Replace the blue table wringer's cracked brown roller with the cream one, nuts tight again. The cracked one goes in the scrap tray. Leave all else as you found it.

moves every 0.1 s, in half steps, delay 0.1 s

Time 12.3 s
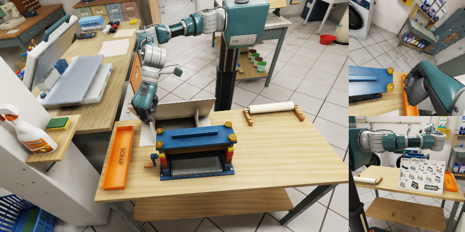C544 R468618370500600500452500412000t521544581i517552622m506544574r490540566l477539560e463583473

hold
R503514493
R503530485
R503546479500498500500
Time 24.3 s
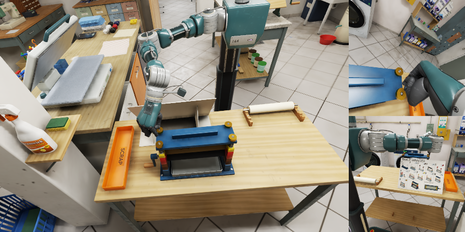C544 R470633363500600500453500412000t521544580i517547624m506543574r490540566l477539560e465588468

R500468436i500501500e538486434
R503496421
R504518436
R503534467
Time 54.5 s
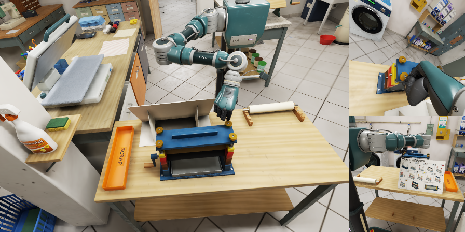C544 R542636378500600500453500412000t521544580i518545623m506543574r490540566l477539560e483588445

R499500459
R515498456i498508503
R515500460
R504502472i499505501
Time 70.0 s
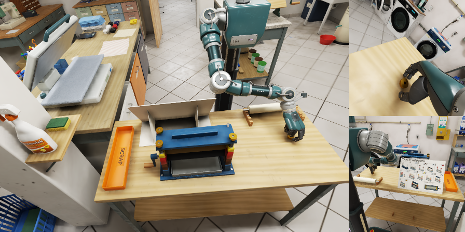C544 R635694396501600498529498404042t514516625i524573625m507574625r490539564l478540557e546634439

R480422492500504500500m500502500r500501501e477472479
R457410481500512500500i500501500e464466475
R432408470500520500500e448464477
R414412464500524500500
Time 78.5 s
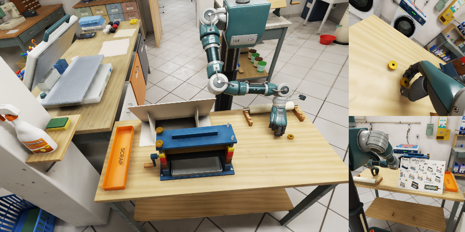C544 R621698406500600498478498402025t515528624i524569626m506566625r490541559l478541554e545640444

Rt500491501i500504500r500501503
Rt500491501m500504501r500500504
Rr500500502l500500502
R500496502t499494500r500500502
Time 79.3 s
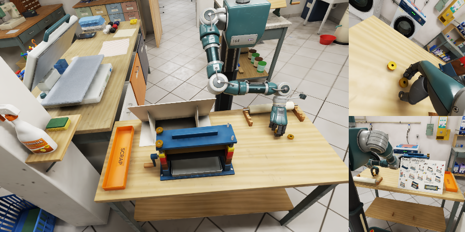C544 R621696406500600498478498402042t515516624i524574626m506573626r490542564l478541557e545639443

R494440499l500499501e491476479
R477420497498502500500r500499501e476472477
R451410493500504500500e454470478
R425410486500504500500e432468479
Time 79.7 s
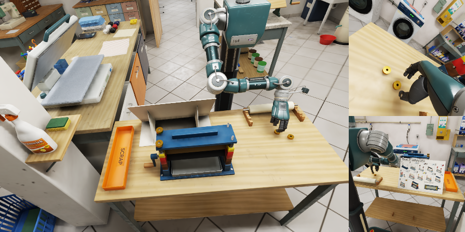C544 R620687405500600498478498402043t515518624i524575626m507575626r490541565l478540558e542635440

R403414481500506500500l501500501e414466484
R393418481500506500500e406464491
R391420480500506502500l501499501e405460497
R393420479500506502500e406458503
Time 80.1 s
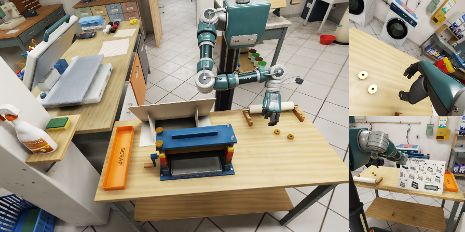C544 R601667402500600497474497403043t515517624i524576626m507576626r490540566l479540559e525629437

R393420479500506502500e408456509
R393420479500506500500e409454514
R393422481500506502500e412452520
R393422479500506502500e415452525
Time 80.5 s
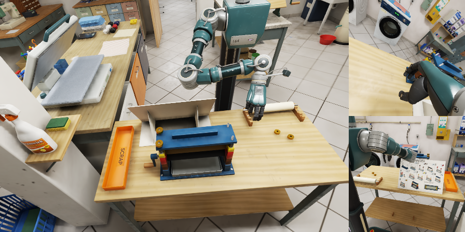C544 R579651397500600497470497405044t515517624i524576626m507576626r490540566l479539560e507620438

R392424477500506502500e419452531
R391430473500506500500e422456538
R391436471500506500500e424456544
R390448466500506500500e433460546
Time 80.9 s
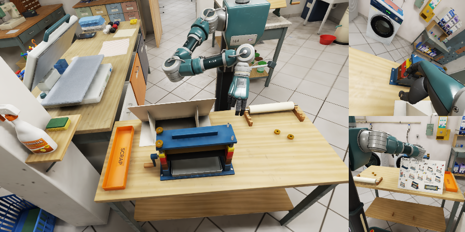C544 R556636392499600497467497406044t515517624i524576626m507576626r490540566l479539560e490610445

R388458460500506502500e439464547
R387470454500506502500
R384478448500506500500
R383486445500508500500
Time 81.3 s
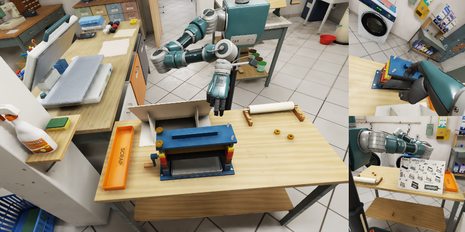C544 R533627384499600498463498407044t515517624i524576626m507576626r490540566l479539560e478603454

R380494441
R382498439498506502500
R380498439498506500500
R382498439498506500500e493486506
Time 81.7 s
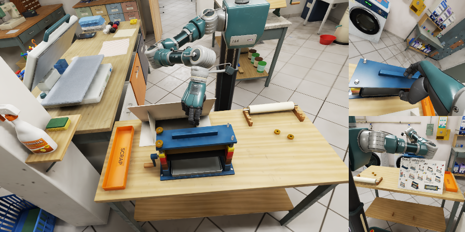C544 R509625372499600498459498409044t515517624i524576626m507576626r490540566l479539560e472600460

R382498439498506500500e499484496
R388502441498506502500
R400508449498506502500
R426518461
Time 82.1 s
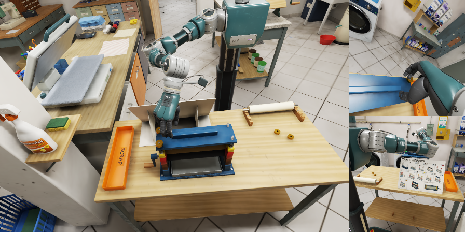C544 R484625359500600498455498411044t515517624i524576626m507576626r490540566l479539560e472598460

R462528478
R490528494498502500500
R502516502
hold
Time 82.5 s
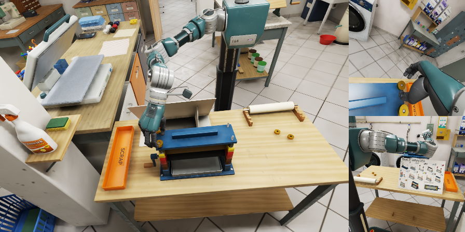C544 R474629354499600498454498411044t515517624i524576626m507576626r490540566l479539560e473599458

hold
R502514502
R500530502
R501534504
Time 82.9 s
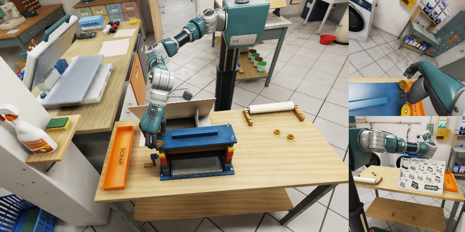C544 R474633354499600498453497412044t515517624i524576626m507576626r490540566l479539560e473599458

R503526503t500503500i500495500m500496500
R503512503t500508500i500493500m500491500
Rt500511500i500493500m500494500
Rt500504500i500493499m500494499
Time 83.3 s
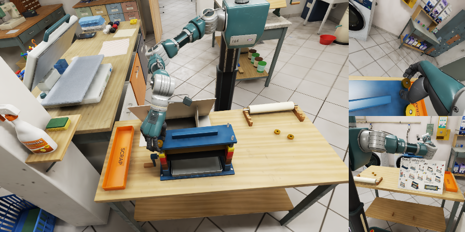C544 R473637354499600498453497412036t515520624i524571626m507572626r490540566l479539560e473602459

Rt500504500m500496500
Rt500501499i499498499m500498499
Rt501506499i499497500m499498499r500500498l500501498
Rt500504499i499498500r500500497l500500497
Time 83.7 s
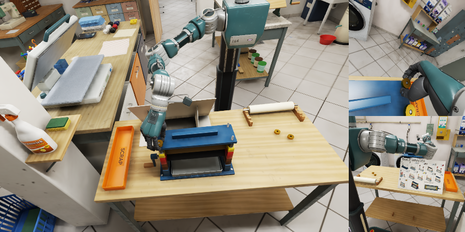C544 R473637354499600498453497412025t515526624i524566625m507567625r490540566l479539560e473602459

Ri500497499r500500497
R502486502t500504499i500496499m500497499r500500497l500500498
R502474502r500500497l501501498
R503462503i499497500r500501498
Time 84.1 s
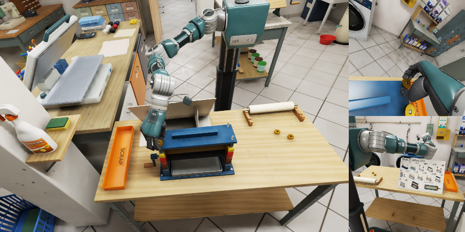C544 R473636354499600498453497412024t515527624i524565625m506566625r490540562l479539556e473602459

R505458503r500501498l500501498
R507446503
R519440504
R549444509500502502500t500505499i500497499m500498500r500501499e505478487
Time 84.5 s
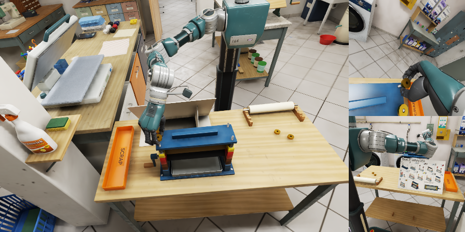C544 R474627354499600497453497412024t515526624i523565626m506566625r490541560l478541554e473599458

R586460515500504502500t500506499i500496499
R617476519500506500500t500507499r500501499l500500499
R634490521500506500500m500497499r500501499
R640498522500506500500i499496499r500501498
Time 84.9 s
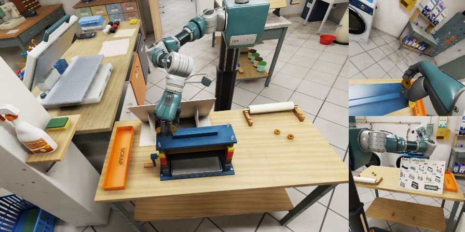C544 R488620356499600497451497413024t514527624i524565626m506566625r490542559l478541554e475596455

R641500524500506500500e540508458
R641498524502506500500e545502455
R639496524502506500500
R641498524500506500500
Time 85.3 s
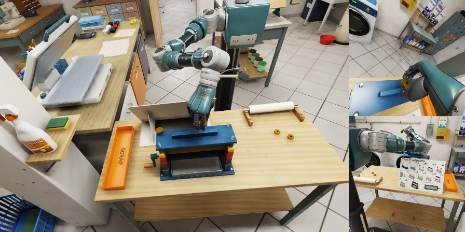C544 R519620361498600498447497415023t514527624i524565626m506566625r490543557l478541553e483598447

R639502524500506500500
R633510525500506500500
R623522526500506500500e573512459
R611538528500506500500
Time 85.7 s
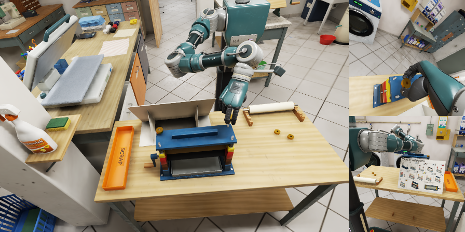C544 R546622365498600498443497418023t514527624i524565626m506566625r490543557l478541553e497600436

R601552530500506498500
R590570533502506498500
R580584535502506500500
R568600536500506500500e546552502
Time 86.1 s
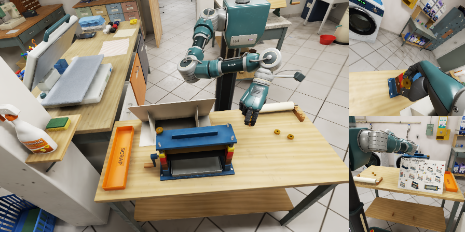C544 R566633371499600498439498421023t514527624i524565626m506566625r490543557l478541553e510606431

R562612537500506500500e539558510
R556620539500506500500e538562516
R554622541500506500500e541564519
R552624541500506500500e542562521
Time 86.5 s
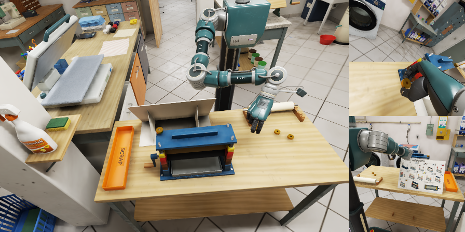C544 R578656378498600498436498423023t514527624i524565626m506566625r490543557l478541553e519618433

R552624539500506500500e544558523
R542622531500506500500
R534616525
R520598516
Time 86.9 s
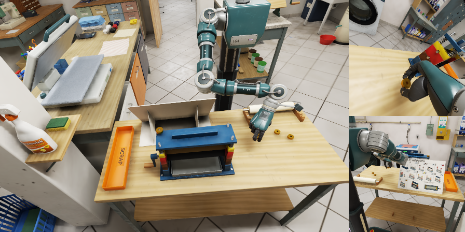C544 R587682385498600499433498426023t514527624i524565626m506566625r490543557l478541553e528630437

R510574510
R503546503498502498500
R502528502e507504503
R502518502500500500500
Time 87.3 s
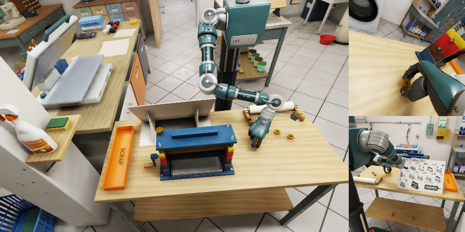C544 R589696386498600498432498427023t514527624i524565626m506566625r490543557l478541553e532637442

R500514502
R500508502
hold
hold
R500502502t501503499i500498499m500498499
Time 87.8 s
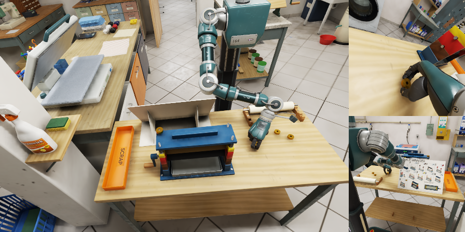C544 R589698386498600498432498427023t514527624i524565626m506566625r490543557l478541553e533637442

Rt500501500i500500501m500499500
Rt500499500i500501500m500501500
Rt500498500i500502500m500502500
Rt500497500i500502499m500503500
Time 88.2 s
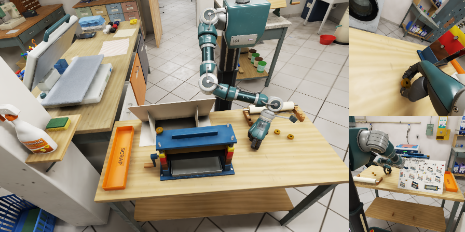C544 R589698386499600498432498427025t514526624i524566626m506566626r490543557l478541553e533637442

Rt500496500i500503500m500503500
Rt500492500i500506500m500505500r500500502l500500502
Rt501492501l500500503
Rt501492501r500497504l500500503
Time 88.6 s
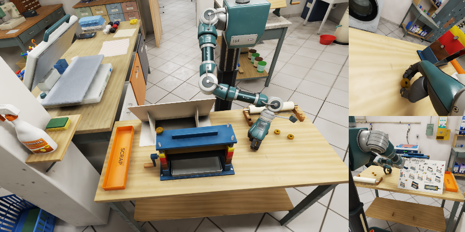C544 R589698386498600498432498427031t514524624i524570626m506570625r490543558l478541553e533637442

Rr500499503l500500503
R502496502t501494501
R502488502r500500502
R502478502t500498500r500500502l501500501
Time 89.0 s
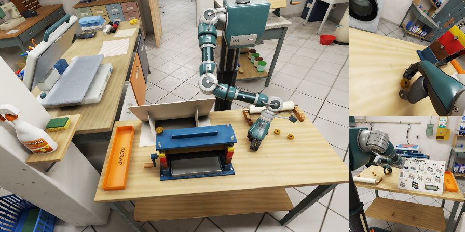C544 R589698386498600498432498427038t515520624i524573626m506573625r490541562l478540557e533637442

R502472502t500503500r500500502
R500458502t500501500i500503500m500503500r500500502
R500440500t500501500l500499501
R491416496
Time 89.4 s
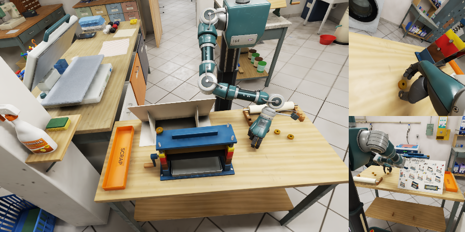C544 R589694386498600498432498427041t515517625i524573626m506573625r490541564l478540558e532635441

R477398489500498500500r500499501e468458475
R463386482500496500500e457448473
R453384476500494500500l501500501e451442474
R449384473500494502500
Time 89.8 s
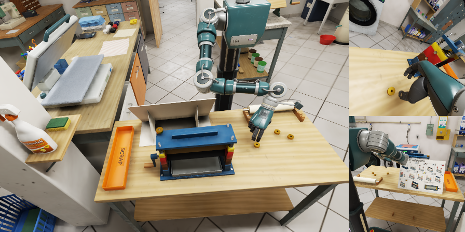C544 R585673384499600498433498426043t516518625i524576626m506576625r490540566l478539559e526628437

R446386471500494502500
R444388472500494500500
R440392472500494500500
R435402476500494500500e450442495
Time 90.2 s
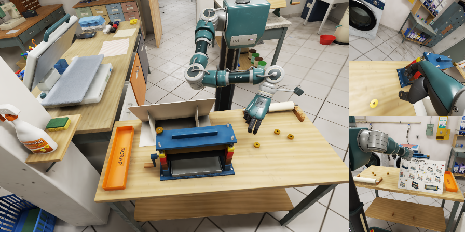C544 R573650378499600498437498423043t516518625i524576626m506576625r490540566l479539560e516617433

R428414479500494502500
R418428482500494502500
R409442486500494500500
R399456490500494500500
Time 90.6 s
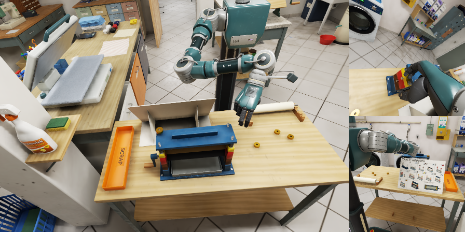C544 R558632373498600498440497420043t516518625i524576626m506576625r490540566l479539560e505607434

R390468494500492500500
R384480495e420482553
R376492497500494500500e418486564
R373498500500494500500e421486569
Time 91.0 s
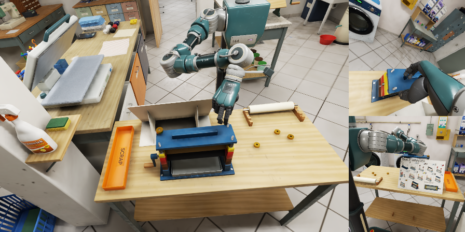C544 R536625371499600498444498417043t516518625i524576626m506576625r490540566l479539560e489603443

R371500502500492502500e427488574
R371500502500494502500e436488572
R373500500500494500500e446490570
R373500500498494500500e453488566
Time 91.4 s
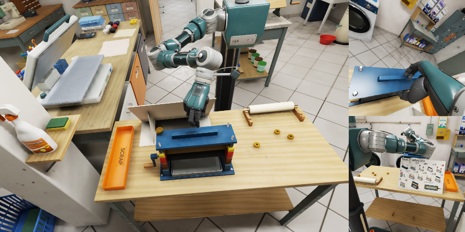C544 R510625371499600498448498415043t516518625i524576626m506576625r490540566l479539560e474600457

R371498501498494500500e460486560
R379502501500494500500e468484550
R394506502500494500500
R424516501
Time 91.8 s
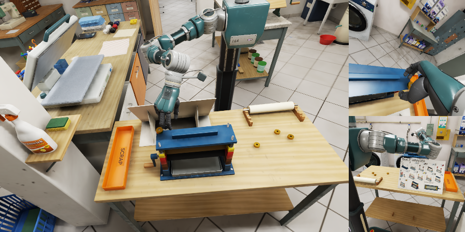C544 R487625370499600498451498413043t516518625i524576626m506576625r490540566l479539560e466597469

R460528503
R488528503
R500514502
R502502502
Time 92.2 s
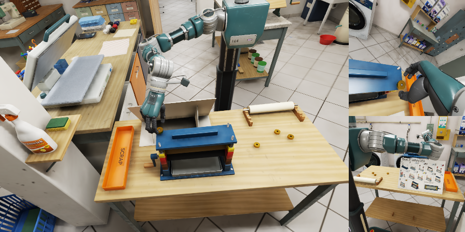C544 R473630370499600498453498412043t516518625i524576626m506576625r490540566l479539560e464597473

hold
hold
R503514503
R505530503
R505534503
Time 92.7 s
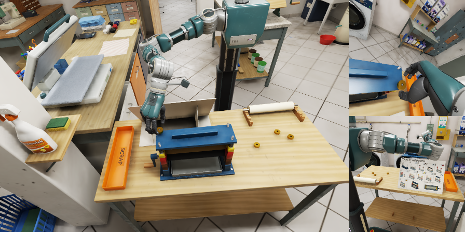C544 R473631370499600498453498412043t516518625i524576626m506576625r490540566l479539560e464598473

R505524503t499504500i500496500m500497500
R503512503t499510500i500491500m500491500
R503504503t500504499i500498499m500498499
Rt501508498i499496499m500496499r500500498l500500498
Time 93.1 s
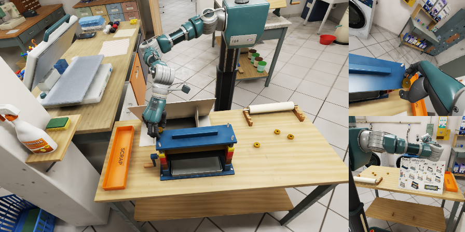C544 R473637370499600498453498412039t515520625i524574626m506574626r490540566l479539560e464599474

Rt500504500i500495500m500496500r499500500l500499500
Rt500502500i500496500m500496500r500500501
Rt500497500i500496500m500496500l500500501
Rt500502499i500500499m500500499r500501500
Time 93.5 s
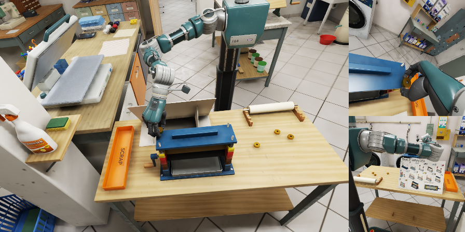C544 R473637371499600498453498412025t515527624i524567625m506568625r490540565l479539559e464599474

R502496502t500506499i500499499m500498499r500500497l501500497
R503486503l501500497
R502474502t500504500r500500497
R502464502i499498500r500500497l500500497
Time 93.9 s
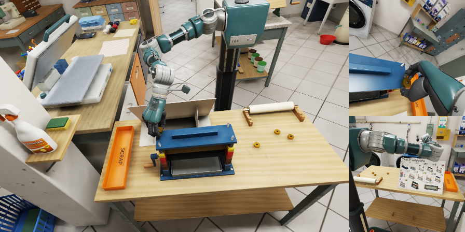C544 R473637371499600498453498412024t515528624i524566625m506567625r490540564l479539558e464599474

R504458501t500504499i499497500m500497499r500500497
R512452506t500505499r500500497
R525452513t501506498m500496499r500501498l500501498
R560466528500496500500i500497499
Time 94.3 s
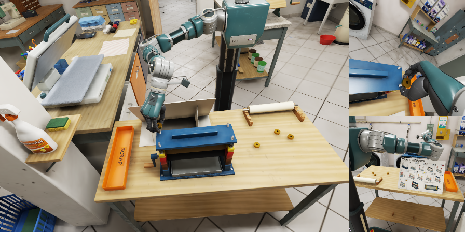C544 R473629371499600498453498412024t515528624i523566625m506567625r490540560l479539555e464597473

R594482542500494500500r500501499
R616494552500494500500t500506499r499501499l500501499
R625498554500494500500e503500493
R627500555500494500500e509504484
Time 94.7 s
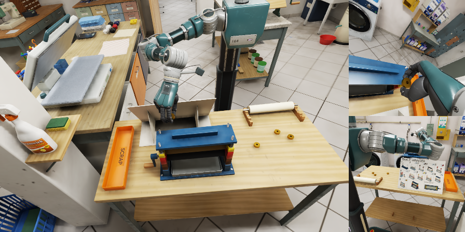C544 R489625378499600497456497410023t515528624i524565625m506566625r490541559l479540553e464597473

R627500553500494500500r500501499e516510472
R625504552502494500500e522516462
R624510548502492500500
R621518544502492500500
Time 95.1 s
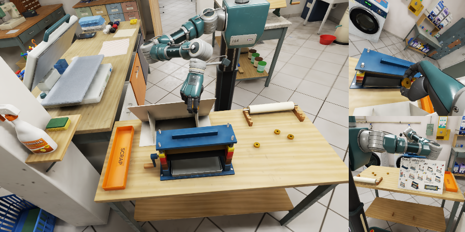C544 R514625388499600497459497409023t515528624i524565625m506566625r490542558l478541553e467599468

R618530539500492500500
R614542534500494500500
R613552528500494500500
R610562522502494500500e562542449
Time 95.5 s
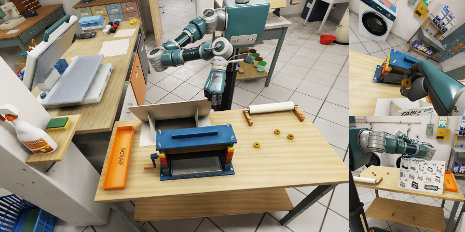C544 R535630395499600497464497407023t515528624i524565625m506566625r490542558l478541553e476605457

R607572519502494500500e564542455
R604580513500494498500
R603584512500492498500
R603586510500492500500
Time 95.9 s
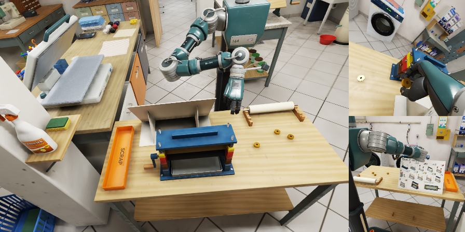C544 R559645399499600498468498405023t515528624i524565625m506566625r490542558l478541553e490615447

R605586511500494500500
R605586511500494500500e582548481
R603584510500494500500e581542486
R600584508498492500500e582540492
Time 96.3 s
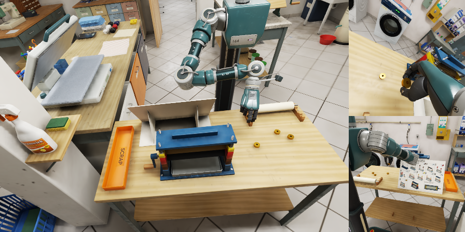C544 R580663401499600498472498404023t515528624i524565625m506566625r490542558l478541553e506626442

R599588510498492498500e582542500
R584590510e571538506
R561592507500496498500e556536512
R534582505e534530515
